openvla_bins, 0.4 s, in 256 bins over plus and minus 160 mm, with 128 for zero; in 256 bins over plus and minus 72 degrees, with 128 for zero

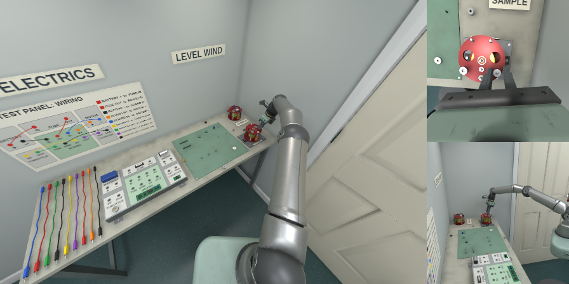R 324 -105 970, -18 53 83, 75 -48 47, 23. Head 2 45. Camera 719, 0 -70 -71

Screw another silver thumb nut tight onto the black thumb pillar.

128 128 128 128 119 119 1 128 128
